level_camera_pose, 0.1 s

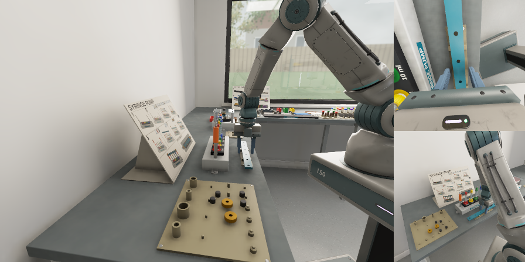R 216 308 789, 0 100 0, 99 0 -16, 46. Camera 338, 0 26 96, 100 1 0
R554577447500600500599500484046

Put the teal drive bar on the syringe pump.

R554578447500600500599500483046
